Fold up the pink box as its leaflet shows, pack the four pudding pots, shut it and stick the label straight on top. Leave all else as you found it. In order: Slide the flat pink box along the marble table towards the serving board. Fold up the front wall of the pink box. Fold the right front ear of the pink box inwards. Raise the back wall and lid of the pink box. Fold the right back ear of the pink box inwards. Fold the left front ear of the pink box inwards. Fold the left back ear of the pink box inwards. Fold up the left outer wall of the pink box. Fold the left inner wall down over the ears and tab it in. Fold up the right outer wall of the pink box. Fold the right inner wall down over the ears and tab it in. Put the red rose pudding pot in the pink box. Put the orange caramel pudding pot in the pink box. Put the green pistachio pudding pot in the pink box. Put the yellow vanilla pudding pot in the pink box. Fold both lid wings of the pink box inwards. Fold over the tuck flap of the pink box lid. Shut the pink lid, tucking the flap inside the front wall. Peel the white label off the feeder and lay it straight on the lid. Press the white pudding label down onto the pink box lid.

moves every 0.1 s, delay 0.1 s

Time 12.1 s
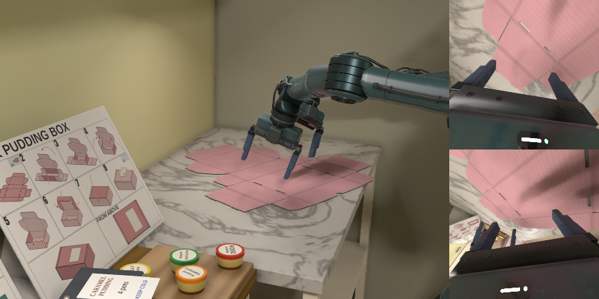C516 R552612637477581447585543529110e639571676 L527613601471595511589531467110e562541526

R504502500499499496500
hold
R500500500
hold
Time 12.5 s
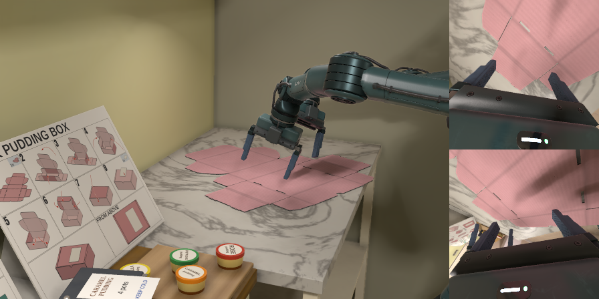C516 R553612637480582446586541530110e639571676 L527613601471595511589531467110e562541526

hold
R501504500500500500460 L500504500500500500460
R501508500500500500460 L500508499500500500460
R501511499500500500460 L499510499500500500460
R501511499500500500460 L499510499500500500460
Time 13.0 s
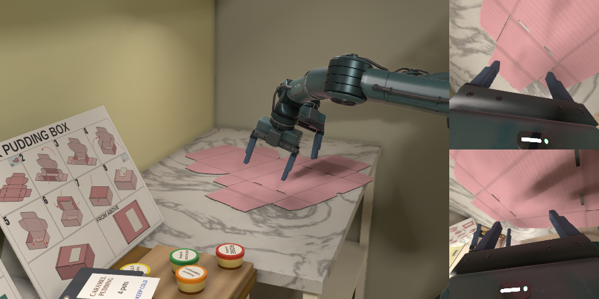C516 R554615637480582446586541530089e639572676 L527616601471595511589531467087e561543526

R502511499501500500460 L499510499500500500460
R501511500501500500460 L500510499500500500460
R501511500500500500460 L499510499500500500460
R501510500500500500460 L499510500500500500460
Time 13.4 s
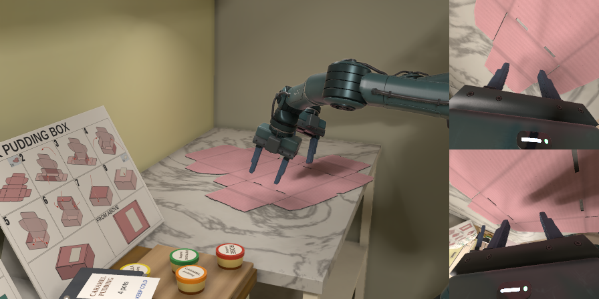C516 R554620637480582446586540530053e640574675 L526620600471595511589531467051e561545526

R501510500500500500460 L499510500500500500460
R501510500500500500460 L500510499500500500460
R501511499500500500465 L500509499500500500467
R501511499 L499509499
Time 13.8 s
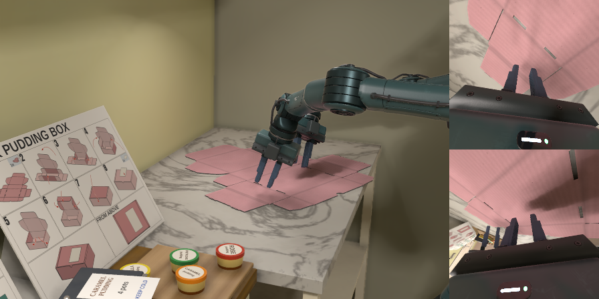C516 R555624637480582446586540530017e640576675 L526624600471595511589531467015e561548526

R501512500 L499511499
R501513501 L500513500
R501515500 L500515500
R500515500 L500515500
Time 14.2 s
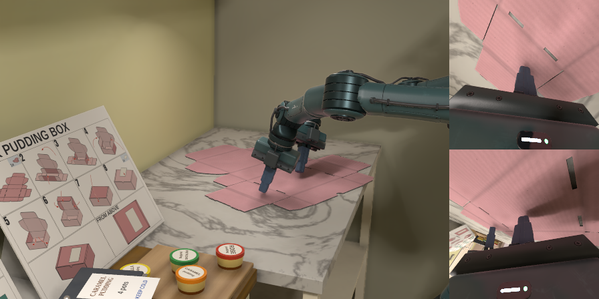C516 R555630636480582446586540530000e641578674 L526630600471595511589531467000e561551527

R500510500 L500510500e501502503
hold
hold
hold
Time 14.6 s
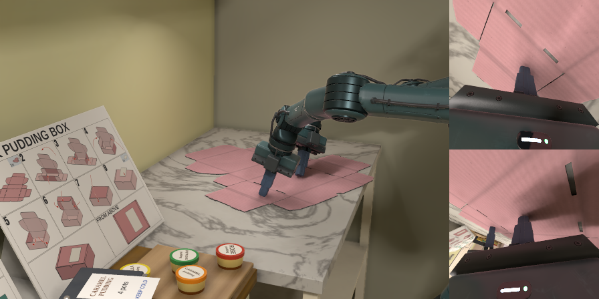C516 R555631636480582446586541530000e641579674 L526631600471595511589531467000e561551528

R501506492 L505506489
R502506483 L511507477
R503507474 L515508468
R503508470 L515508465
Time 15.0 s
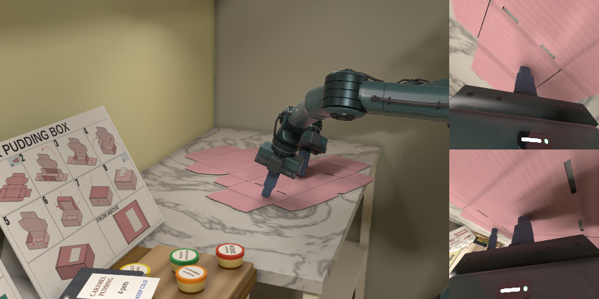C516 R556630634479582447586541530000e641579674 L529630594470595512589532467000e559548521

R503509469 L514508466
R504509469 L514509466
R504509468 L515509466
R504509467 L516509465497499498500e498494477
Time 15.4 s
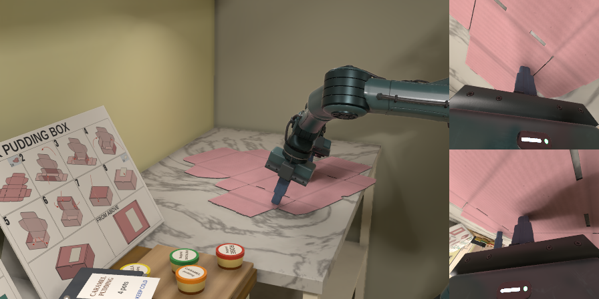C516 R557630625479583448586541530000e640580674 L535630583469594514588533467000e558545509

R503509467 L516509465e499494478
R503509468 L516509466e500494479
R504509467 L516509467e500498478
R504509467 L517509467e501498479
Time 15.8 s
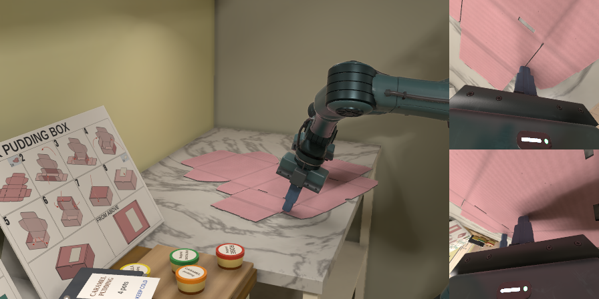C516 R558630616478583448586541530000e639581672 L541630572469594513588533467000e558542500

R504509467 L517509467e501499478
R504509467 L517509467
R504509467 L517509468
R504509468 L518509468e503507475
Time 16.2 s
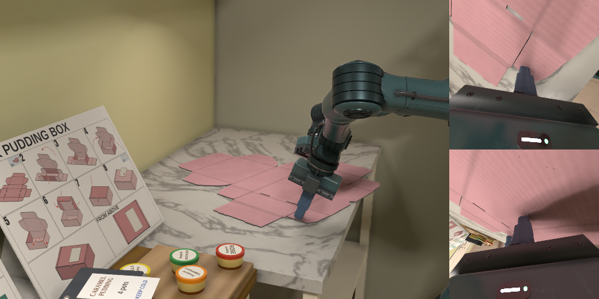C516 R559630606478583448586541530000e636582670 L547630562469594513588534467000e559541490

R504509468 L519509468e504511473
R505509467 L518509469e505511476
R505510467 L518509469
R504510468e491506491 L517508471
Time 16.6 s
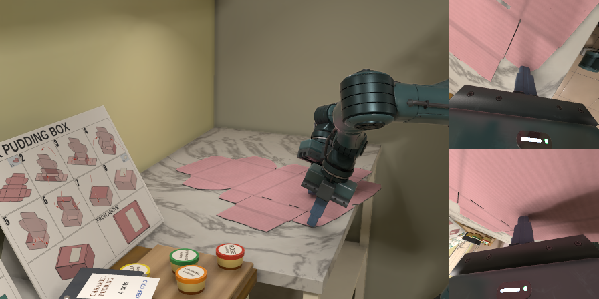C516 R560630597478583448586541530000e634583668 L554630552469594513588534467000e561543479

R504510476 L513508479
R504509483
hold
hold
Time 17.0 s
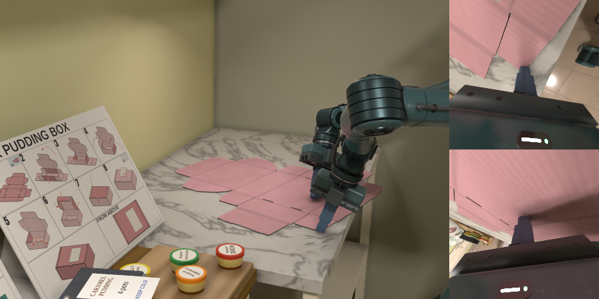C516 R560631593479583448586541530000e632583667 L556631548470595512589532467000e562544476

R506508487 L513506489
R510508482 L524506484e504515487
R514508479 L531506483
R516509477 L532506484
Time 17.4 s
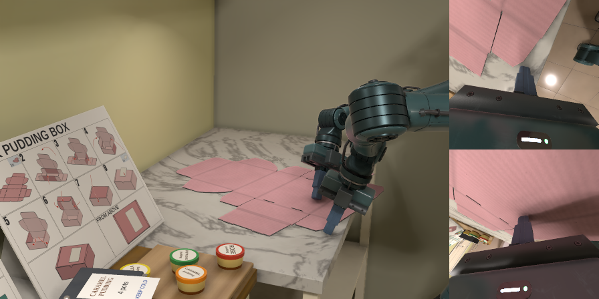C516 R562630590478582448586542530000e632584667 L563631544469594512588534467000e564547472

R516510478 L532506485
R517510478 L532506486
R517510478 L527501490
R517511479 L525500491
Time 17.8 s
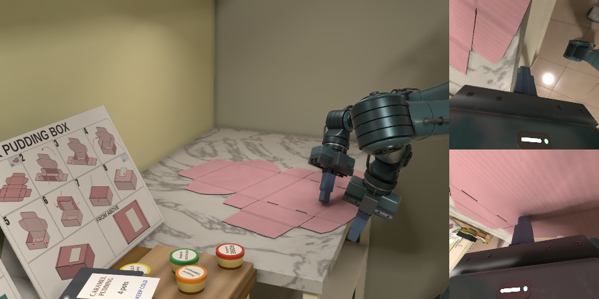C516 R566630585477582448585543530000e632585666 L576633539471595511589531467000e564550470

R517510479 L515501495
R516510480 L505501498
R513510484
hold
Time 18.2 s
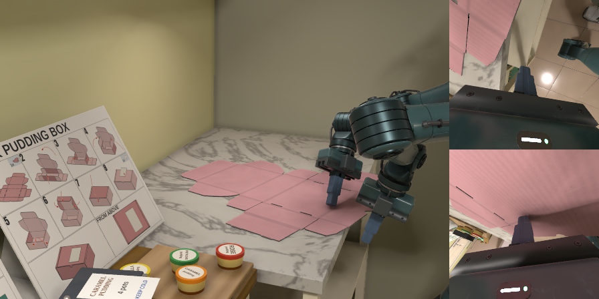C516 R569631581477582448586542530000e632586665 L580633538471595511589531467000e564552470

L500500500
hold
hold
R501497503 L491484503
R497488513e502489506 L481469507
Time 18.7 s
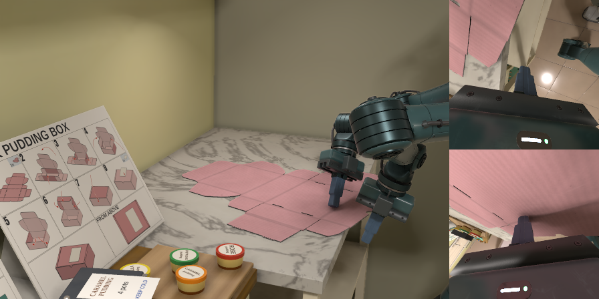C516 R570631580478582447586542530000e632586665 L580632538472595511589530467000e565550470

R492489525e505487509 L468475512
R491495529 L456491517
R490501530 L450500520
R491502529 L449501521e494494516
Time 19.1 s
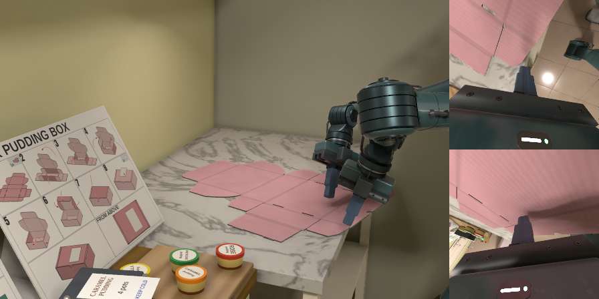C516 R567627590480582446586541530000e635582669 L564624543471595511589531467000e565544470

R492503527 L450501520
R493505524 L450500519
R496509515 L450501519
R499511506 L449501520
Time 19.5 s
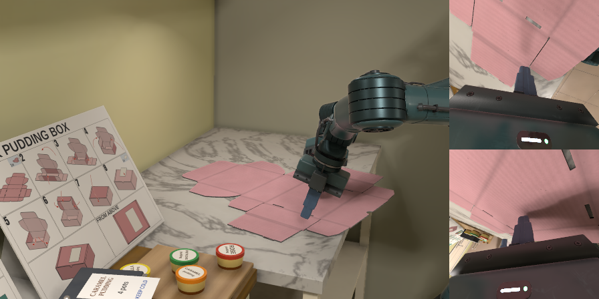C516 R563629601480582446586540530000e637581671 L542624551472595511589530467000e562543478

R500508500 L450501520
L450501520e494503527
L449501520
L450501519500499501500
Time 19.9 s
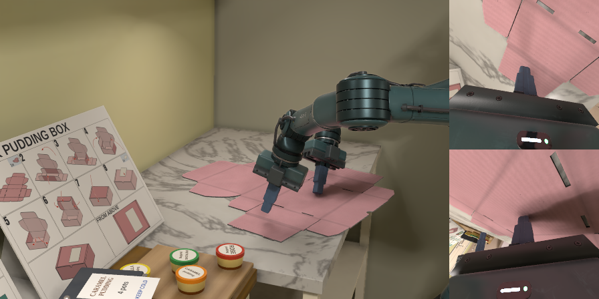C516 R563631601480582446586541530000e638582671 L520624559471595511589530467000e559545490

L457506516
L467512512
L482518506
L495520500
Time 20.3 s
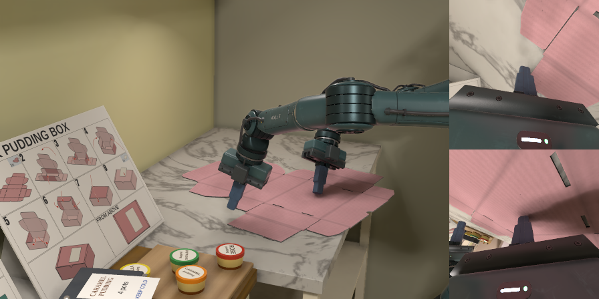C516 R563631601480582446586541530000e638582671 L503627565471595510589531467000e557552500

R500504499 L505514494
R499504498 L510506488e500495486
R498504497 L512504481
R497504495 L512504476
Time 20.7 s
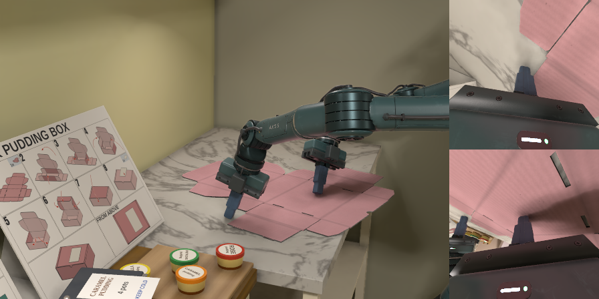C516 R563631601480582446586541530000e637582671 L505631563470595511589532467000e558551496

R496504493 L512504474
R496505493 L513504473
R495505493 L514504473
R495505493 L514504473
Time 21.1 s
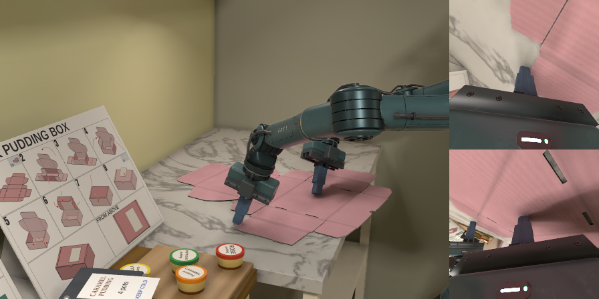C516 R562631599480582446586541530000e635583669 L511631554470595511589533467000e559550485

R495504493 L515504474
R496505493 L515504476
R497507495 L511504484e504497487
R498508497 Le501497497
